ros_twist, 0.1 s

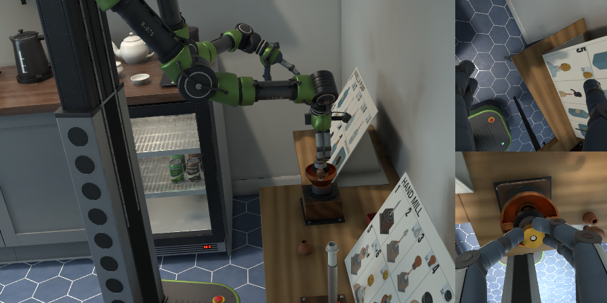R 569 26 192, 2 -10 -99, 18 -98 10, 15, tips 0 -17 143, 12 10 144, -12 20 147. L 395 571 227, 38 18 -91, 88 -37 30, 126, tips 0 75 145, 12 -74 147, -12 -74 147. Base. Camera 669 -1432 974, -23 86 -45, 97 20 -10

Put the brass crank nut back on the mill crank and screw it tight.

right_twist: {linear: {x: 0.000, y: 0.000, z: 0.006}, angular: {x: 0.00, y: 0.00, z: 0.00}}
right_gripper: {position: 0.013}
right_thumb: {thumb_x: 0.000, thumb_y: -0.091, thumb_z: 0.030}
right_index: {index_x: 0.000, index_y: 0.051, index_z: 0.021}
right_middle: {middle_x: 0.000, middle_y: 0.086, middle_z: 0.026}
left_twist: {linear: {x: 0.000, y: 0.000, z: 0.000}, angular: {x: 0.00, y: 0.00, z: 0.00}}
left_gripper: {position: 0.126}
left_thumb: {thumb_x: 0.000, thumb_y: 0.000, thumb_z: 0.000}
left_index: {index_x: 0.000, index_y: 0.000, index_z: 0.000}
left_middle: {middle_x: 0.000, middle_y: 0.000, middle_z: 0.000}
cmd_vel: {linear: {x: 0.000, y: 0.000}, angular: {z: 0.00}}
